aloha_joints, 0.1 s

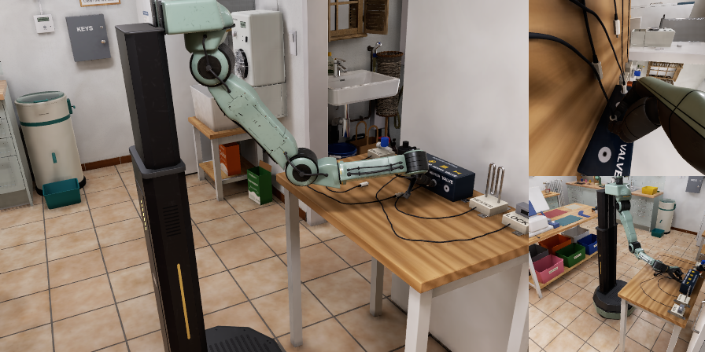R joints 27 32 66 59 -77 -139, 777 -138 47, 80 2 -60, -1 100 2, 0, tips 20 43 147, 21 71 150, 9 54 76, -13 51 67. Torso joints 663. Base. Camera -312 -1353 753, 34 86 -39, 92 -38 -5
[0.467, 0.553, 1.146, 1.035, -1.340, -2.426, 0.00, 0.020, 0.043, 0.147, 0.021, 0.071, 0.150, 0.009, 0.054, 0.076, -0.013, 0.051, 0.067, 0.663, 0.000, 0.000, 0.000]

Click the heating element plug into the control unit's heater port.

[0.469, 0.550, 1.152, 1.034, -1.341, -2.424, 0.00, 0.021, 0.051, 0.144, 0.022, 0.062, 0.147, 0.008, 0.054, 0.076, -0.013, 0.051, 0.067, 0.663, 0.000, 0.000, 0.000]
